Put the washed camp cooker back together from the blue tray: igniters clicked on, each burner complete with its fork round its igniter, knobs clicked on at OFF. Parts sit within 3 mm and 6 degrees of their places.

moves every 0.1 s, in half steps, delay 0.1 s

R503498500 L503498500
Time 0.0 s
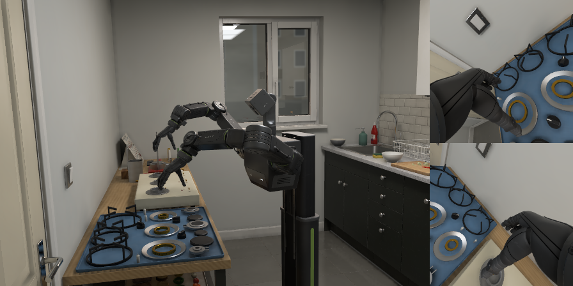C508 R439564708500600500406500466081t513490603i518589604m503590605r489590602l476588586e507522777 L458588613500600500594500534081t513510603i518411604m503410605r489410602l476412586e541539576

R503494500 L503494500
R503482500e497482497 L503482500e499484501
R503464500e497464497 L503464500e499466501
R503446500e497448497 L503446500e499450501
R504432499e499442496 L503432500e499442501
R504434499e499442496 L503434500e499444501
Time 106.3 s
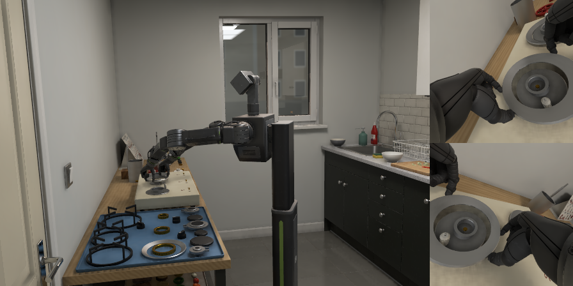C508 R421622808494599490414500552025t513513604i513566605m505536563r492534555l482533550e508554835 L404621779507599510586499449026t513487604i513434605m505463563r492466556l482467550e456552700

R500524494t506501501 L506526503i500502501
R500514494i500499500 L506514503
R502506496
Rt506502500 Li501502500
hold
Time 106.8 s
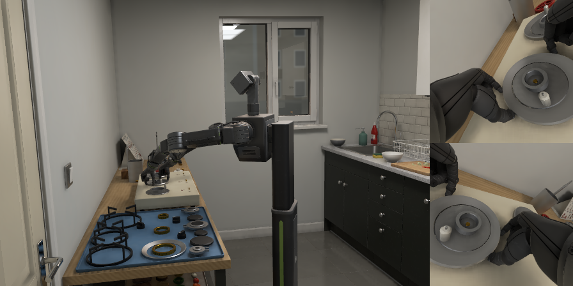C508 R421626808494599490414500552026t513513605i513566605m505536563r492534555l482533550e508557834 L404626779507599510586500449026t512487605i512435606m505463563r492466556l482467550e457555701

Rt506501499 Lt507498499i501502499
hold
R503500497 L506500503
R506498503 L503496497
R510498507e501494504 L499494493
R511498512 L497494489e500496497
R512496513 L496494487t504498500i500499500e500496497
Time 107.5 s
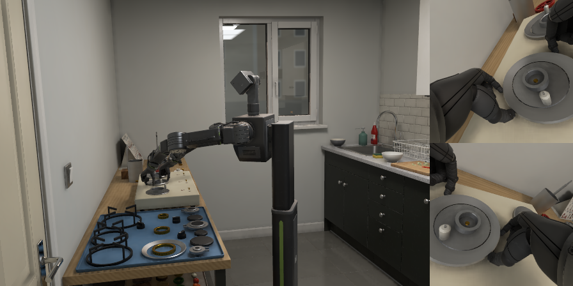C508 R422627808494599490414500552025t514513604i513565605m505536563r492534555l482533550e508557835 L404626778507599511586500449024t515487604i513436605m505463563r492466556l482467550e457556700

R511494512t501501500 L497494489t502499500e499496501
R508490509t498500500 L497490489t499499500i499498500
R506482506t495499500i500501500 L499482493t495501500
R504468502 L502468496
R503448500500498500500t497499500 L503448497t496502500
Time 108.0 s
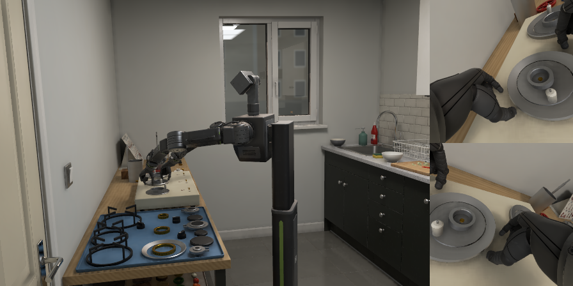C508 R423625811494599490415500552024t516514604i513565605m505536563r492534555l482533550e509555837 L402625777507599511586500449024t517485604i513435605m505463563r492466556l482467550e456554699

R511432512500492500500 L518434499499492501500
R533430535504480499500 L550430500496480501500
R554438559506468497500 L581440500494468503500
R565460571506464497500e569466569 L598460501493464504500e500454497
R561480569506466497500 L592480500494466503500e501468504
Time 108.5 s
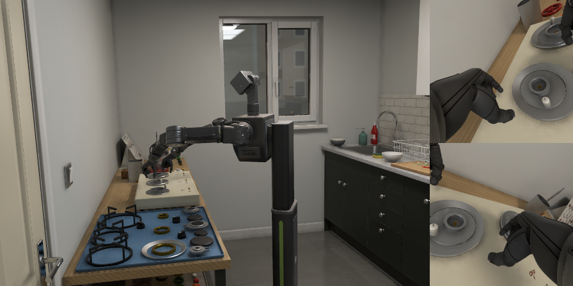C508 R427614815495599491410500544025t513513604i513566605m505536563r492534555l482533550e515549844 L408614776505599510590499456026t513487604i512434605m505463563r492466556l482467550e456546695

R548496556504476499500 L574496499496474501500
R533506537503484497500 L551506498497484500500
L528506498497492500500
R508502506 L514504497
hold
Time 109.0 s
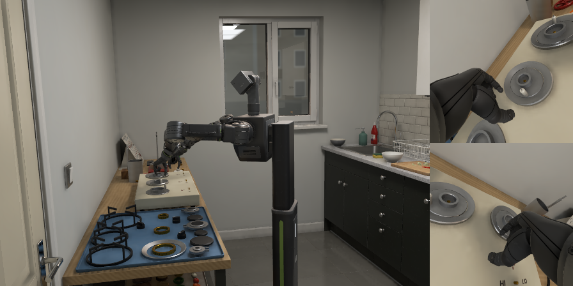C508 R436612826498600493404500528025t513513604i513566605m505536563r492534555l482533550e525546853 L422612777502600508596500473026t513487604i512434605m505463563r492466556l482467550e456542696

hold
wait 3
L500500497
R502498496
L502500496
hold
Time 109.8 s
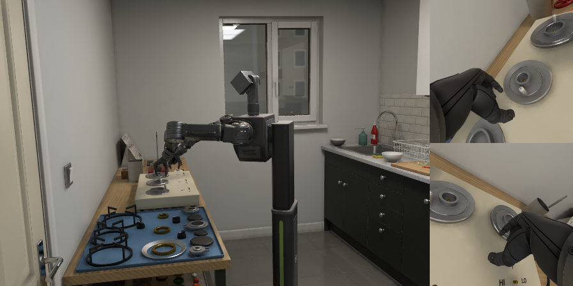C508 R436612826498600493404500528025t513513604i513566605m505536563r492534555l482533550e526546853 L422612776502600507596500473026t513487604i512434605m505463563r492466556l482467550e456542696

hold
hold
hold
B499502506
B498506518
B497512533
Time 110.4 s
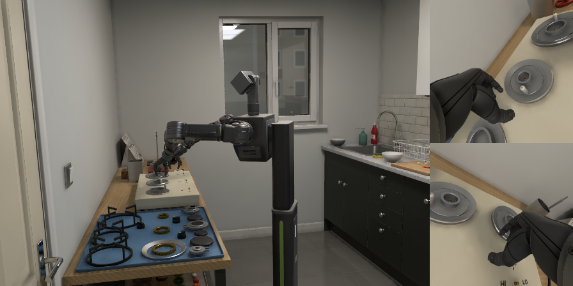C508 R435612824498600493404500527025t513513604i513566605m505536563r492534555l482533550e525546853 L422612775502600507597500474026t513487604i512434605m505463563r492466556l482467550e456542695

B495517546
B494521558
L500498492 B493524567
B492527573
B491528575
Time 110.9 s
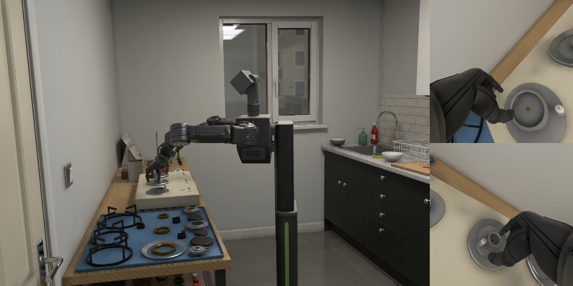C508 R420612785500600493400500507025t513513604i513566605m505536563r492534555l482533550e504546834 L416612734501600507600500493026t513487604i512434605m505463563r492466556l482467550e465542666

B491527575
B492525571
B493523564
B494519553
B495515541
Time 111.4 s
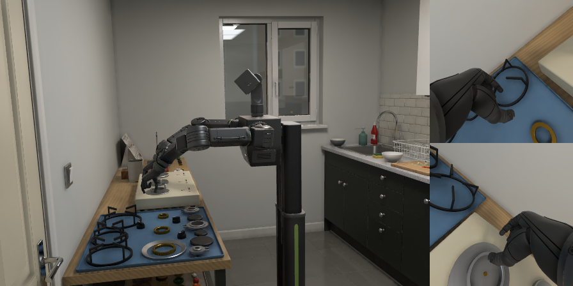C508 R412612732502600494402500482025t513513604i513566605m505536563r492534555l482533550e481546800 L422612681499600507598500519026t513487604i512434605m505463563r492466556l482467550e486542627

B497510527
B499505513
B501503509
B502506518
B503513534
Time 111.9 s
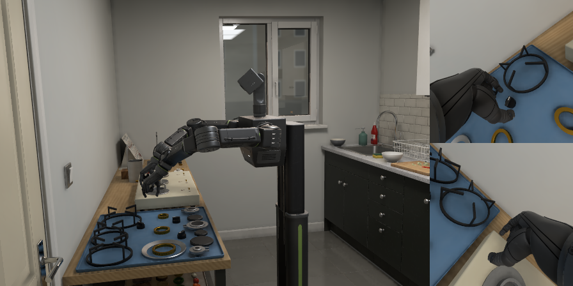C508 R412612716502600493403500474025t513513604i513566605m505536563r492534555l482533550e475546786 L426612666498600507596500527026t513487604i512434605m505463563r492466556l482467550e496542615

B504519549
B505523560
B506526569
B507528573
B506529574
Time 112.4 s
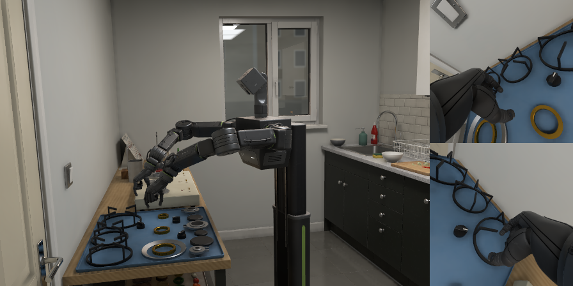C508 R414612671503600494411500455025t513513604i513566605m505536563r492534555l482533550e462546757 L437612625497600507589500546026t513487604i512434605m505463563r492466556l482467550e514542593

B506528572
B505525568
B505522559
B504518548
B503513534
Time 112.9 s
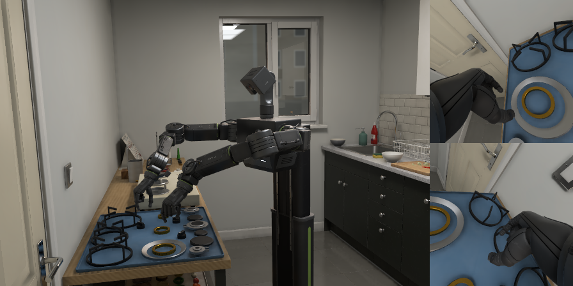C508 R427612621505600495424500435025t513513604i513566605m505536563r492534555l482533550e453546714 L461612582495600506575500566026t513487604i512434605m505463563r492466556l482467550e545542568

B502507519
hold
hold
hold
hold
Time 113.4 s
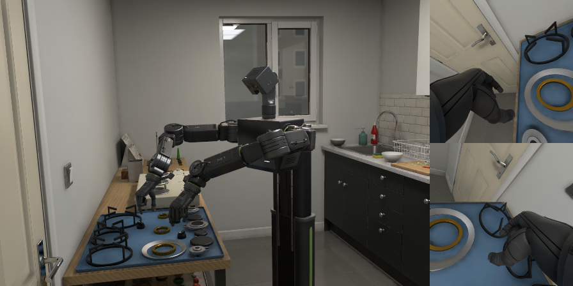C508 R431612612505600495427500431025t513513604i513566605m505536563r492534555l482533550e453546703 L467612574495600505572500569026t513487604i512434605m505463563r492466556l482467550e553542563

hold
hold
hold
hold
hold
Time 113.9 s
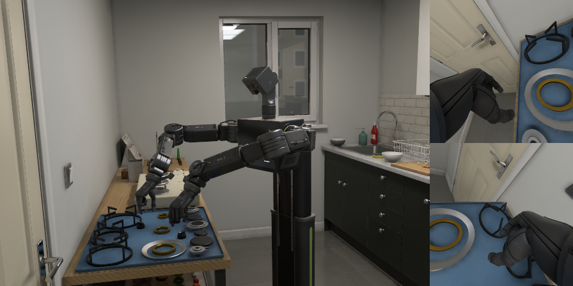C508 R431612612505600495427500431025t513513604i513566605m505536563r492534555l482533550e453546703 L467612574495600505572500569026t513487604i512434605m505463563r492466556l482467550e553542563

R503510494 L504510496
R504524490 L507526493
R506550486500498500500 L509552489
R505570487 L507570493500498500500
R504580493499496501500 L506578494
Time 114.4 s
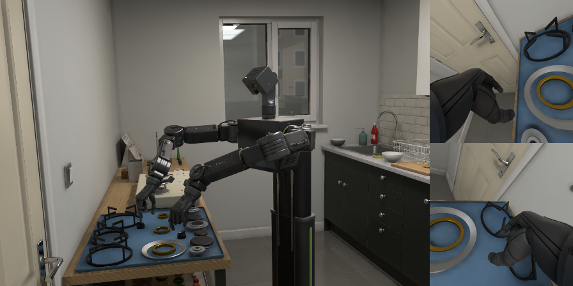C508 R431617610505600495428501431025t513513604i513566605m505536563r492534555l482533550e453548701 L467617573495600505572500569026t513487604i512434605m505463563r492466556l482467550e553544563

R503576497 L504574499e486544511
R504562502 L503560500e484532512
R503544503 L503544500e486526511
R503524503 L504524502499500501500
L504512502
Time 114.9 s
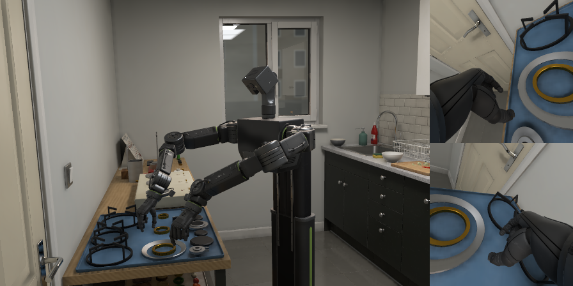C508 R431631609505600495429500430025t513513604i513566605m505536563r492534555l482533550e454556698 L468630572495600505572500570026t513487604i512434605m505463563r492466556l482467550e551552564

R503502500
hold
hold
hold
R509510495 L496510504
R513526490 L491526508
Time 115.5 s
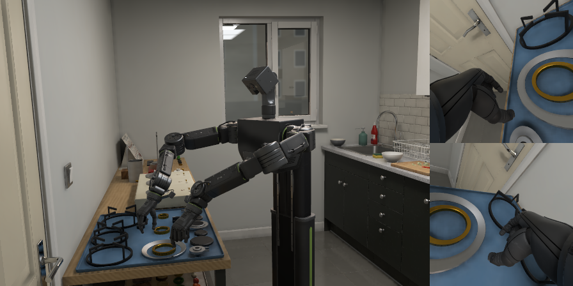C508 R431632609505600495429500430025t513513604i513566605m505536563r492534555l482533550e454557697 L468632573495600505572500570026t513487604i512434605m505463563r492466556l482467550e551553564

R514546489e509524472 L490546510
R509560495 L496560507
R506558497 L498558504
R504548502 L503548503
R504528502500500500500 L503530503
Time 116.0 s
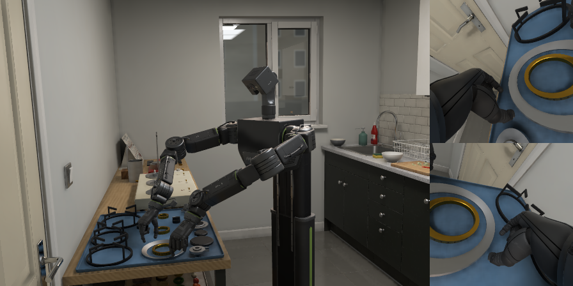C508 R433641608505600495429500430025t513513604i513566605m505536563r492534555l482533550e455562694 L466641574495600505572500570026t513487604i512434605m505463563r492466556l482467550e549559567

R506514500
R506502497 L498504504
R509500495 L496498507
R511498492 L493498510
R511498492 L493498510
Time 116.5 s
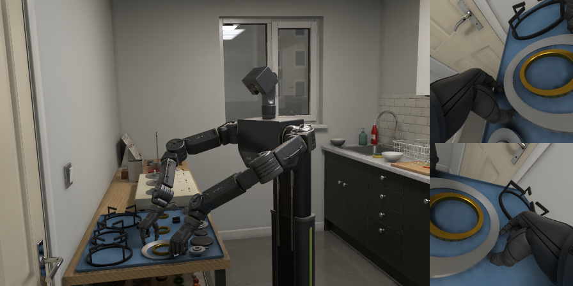C508 R434644607505600495429500430025t513513604i513566605m505536563r492534555l482533550e456564692 L465644574495600505572500570026t513487604i512434605m505463563r492466556l482467550e548562569

hold
hold
hold
R506484497 L501484504e496486501
R506468497 L501466504
R504440499t502500501i500499500 L500440503t503499501i501500501
